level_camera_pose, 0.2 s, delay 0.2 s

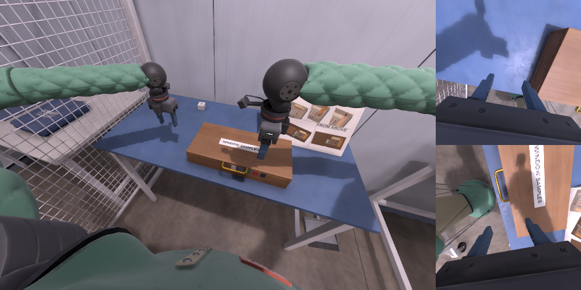R 143 350 309, 1 100 0, 30 0 95, 70. L -227 427 525, 0 100 0, 95 0 -31, 60. Base. Head 12 48. Camera 588, 0 74 67, 100 0 0
R536587327501600500530500595070 L443607381500600500595500469060 B500500500 E500500

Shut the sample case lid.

done
